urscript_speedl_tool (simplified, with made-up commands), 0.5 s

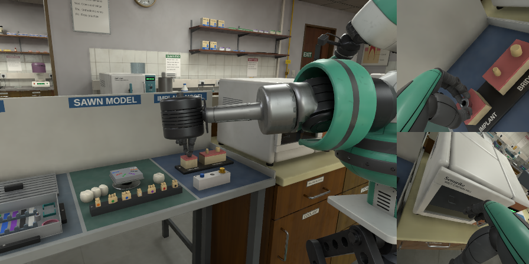R 456 78 932, 0 100 0, -14 0 99, 96, tips 15 -12 123, 21 106 124, 4 106 125, -13 107 122, -28 104 102. L -31 338 998, 1 100 -2, 28 -2 -96, 13, tips 15 -33 124, 24 -61 125, 5 -61 126, -10 -40 60, -21 -40 54. Base. Camera 411, 0 24 97, 100 -2 0

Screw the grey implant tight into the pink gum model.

right: speedl(in_tool([0.000, 0.000, 0.000, 0.00, 0.00, 0.00]), a=5)
right: rq_move(0)
right: set_thumb([0.000, 0.000, 0.000])
right: set_index([0.000, 0.000, 0.000])
right: set_middle([0.000, 0.000, 0.000])
right: set_ring([0.000, 0.000, 0.000])
right: set_little([0.000, 0.000, 0.000])
left: speedl(in_tool([-0.001, 0.000, 0.000, 0.01, -0.01, 1.46]), a=5)
left: rq_move(255)
left: set_thumb([0.000, 0.005, 0.002])
left: set_index([0.000, 0.000, 0.000])
left: set_middle([0.000, 0.000, 0.000])
left: set_ring([0.000, -0.002, -0.005])
left: set_little([-0.001, -0.003, -0.004])
set_base([0.000, 0.000, 0.000])
